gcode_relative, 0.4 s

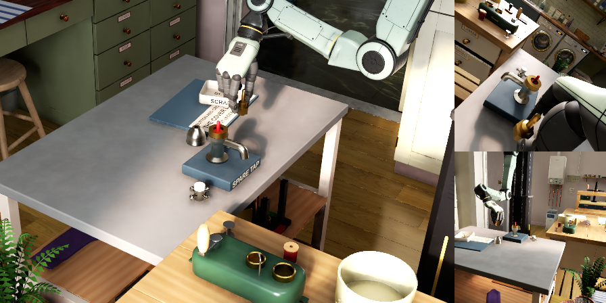R 470 170 117, -5 -1 -100, -9 100 0, 15, tips 19 32 148, 20 79 150, 8 54 76, -13 52 68. Base. Camera -597 1517 1029, 54 -66 -52, -76 -65 5

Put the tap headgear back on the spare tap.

G91 G1 X-17.1 Y55.1 Z59.4 A-0.1 B0.0 C10.3 S0.0
M100 (thumb) 0.1 4.7 -1.7
M100 (index) 0.9 -6.2 -1.7
